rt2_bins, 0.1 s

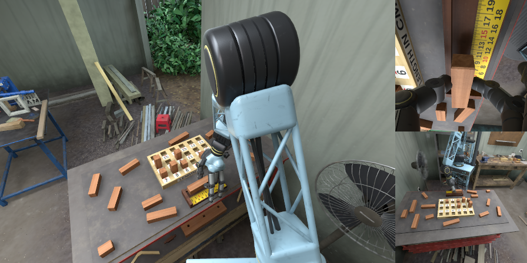R 515 164 90, -16 31 -94, -85 -52 -2, 25, tips 0 -25 175, 30 96 176, 0 24 177, -30 101 174. Base. Camera 24 202 823, 76 -1 -65, -2 -100 0

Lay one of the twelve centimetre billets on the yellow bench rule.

0 129 128 123 128 128 128 238 128 128 128 128 128 128 128 128 128 128 128 128 128 128 128
